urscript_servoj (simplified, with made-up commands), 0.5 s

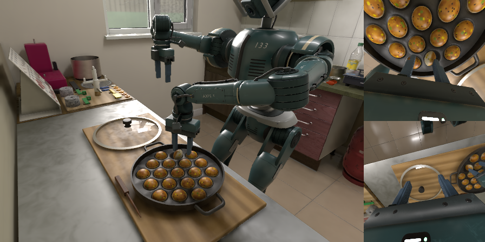R joints 104 56 -85 119 -74 101 -115, 375 -217 265, 0 0 -100, 0 100 0, 68. L joints 89 20 -104 92 89 -76 -78, 453 43 72, 0 0 -100, 49 -87 0, 44. Torso joints 347. Base. Camera 828 568 508, -52 -73 -45, -82 57 2
right: servoj([1.8210, 0.9793, -1.4807, 2.0804, -1.2997, 1.7592, -2.0084])
right: rq_move(96)
left: servoj([1.5530, 0.3443, -1.8079, 1.6103, 1.5452, -1.3291, -1.3594])
left: rq_move(152)
set_torso([0.347])
set_base([0.000, 0.000, 0.0000])

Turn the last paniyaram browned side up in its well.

right: servoj([1.7564, 0.9543, -1.5121, 1.9662, -1.3886, 1.7213, -2.0810])
left: servoj([1.6250, 0.5584, -1.7700, 1.7459, 1.5910, -1.4133, -1.4502])
set_base([0.000, 0.000, -0.0001])
